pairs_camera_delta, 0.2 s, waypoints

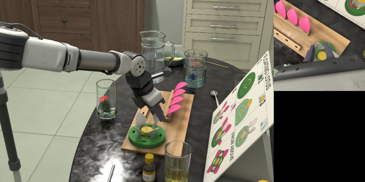R 67 74 1229, 37 67 64, 53 41 -74, 32. Camera 742, 0 -88 -48

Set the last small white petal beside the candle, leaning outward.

position x=-2 y=+5 z=+1 rotation rx=+0.0 ry=+0.0 rz=+0.1 grip=-2
